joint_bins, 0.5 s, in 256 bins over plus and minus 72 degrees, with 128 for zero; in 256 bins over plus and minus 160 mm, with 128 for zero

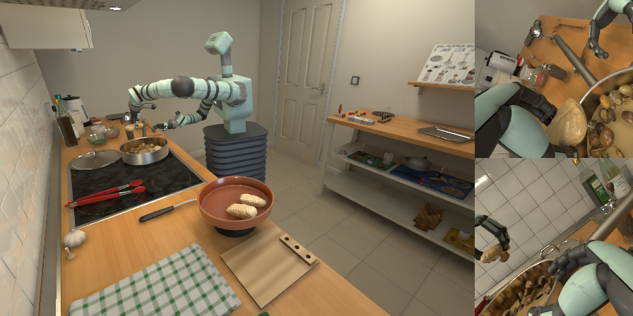R joints 13 38 -38 122 -10 -29 146, 445 -61 1003, 35 93 -10, 94 -35 0, 46, tips 13 10 104, 18 69 105, 3 69 105. L joints 99 48 -91 85 122 -46 -17, 560 43 1074, 20 5 -98, -24 97 0, 30, tips 12 -13 104, 17 -56 105, 4 -56 105. Torso joints 303. Base. Camera 460 1313 1437, -32 -84 -44, -93 36 -1

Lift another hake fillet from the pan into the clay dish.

128 128 128 128 128 128 128 146 128 128 128 128 128 128 128 128 128 128 128 128 128 128 128 128 49 128 128 128 128 128 128 128 128 128 128 128 128 128
